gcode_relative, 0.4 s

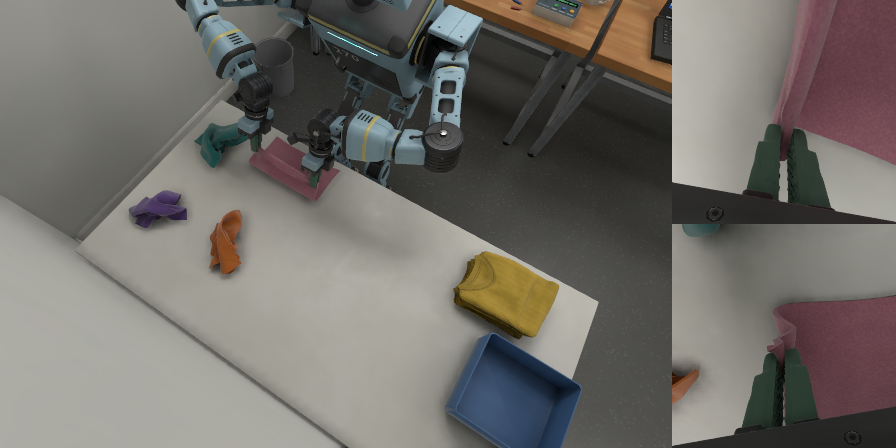R 514 -130 895, 29 2 -96, -96 -2 -29, 4. L 510 91 880, 31 1 -95, -95 -3 -31, 8. Base. Camera 984 470 1898, -35 -22 -91, -55 84 1

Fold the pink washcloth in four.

T1 G91 G1 X-37.6 Y-1.1 Z-7.9 A0.0 B-6.3 C0.1 S0.0
T2 G91 G1 X-32.2 Y1.8 Z-6.1 A0.2 B-5.9 C-0.2 S4.1
